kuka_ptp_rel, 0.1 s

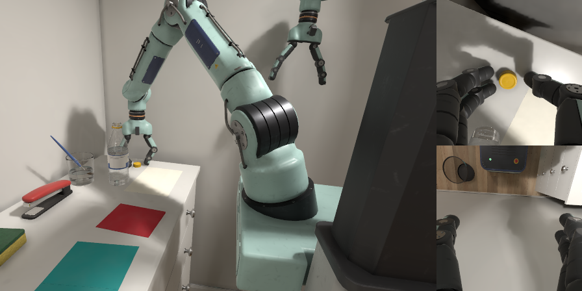R joints -44 28 5 80 -49 107 -72, 443 78 1258, 0 0 -100, 0 100 0, 152, tips 0 -92 177, 15 90 178, -15 90 178. L joints 28 31 -31 97 -7 45 46, 404 665 872, 0 0 -100, 40 -91 0, 46, tips 0 35 177, 15 -33 178, -15 -33 178. Torso joints 531. Camera -444 293 1237, 95 5 -29, 8 -99 9

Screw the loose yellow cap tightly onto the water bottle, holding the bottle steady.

L: GRIP(46.2)
